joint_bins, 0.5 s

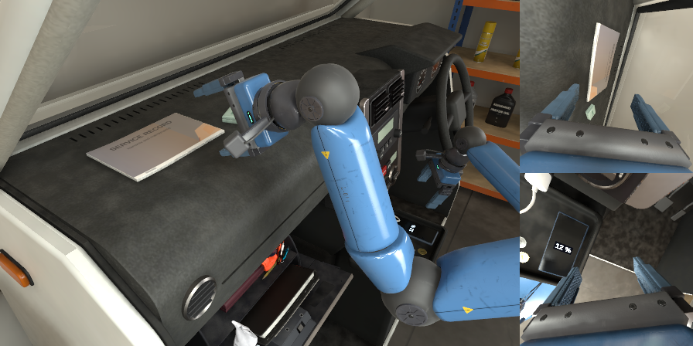R joints 22 -2 115 0 -95 122, 449 -364 798, 28 -11 -95, 55 -79 26, 94. L joints 11 43 113 15 -94 -94, 708 282 1224, 89 -9 -45, 45 1 89, 94. Torso joints 623. Camera 325 701 1509, 48 -67 -57, -81 -58 1

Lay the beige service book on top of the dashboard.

128 128 128 128 128 128 255 130 128 142 130 115 131 255 128
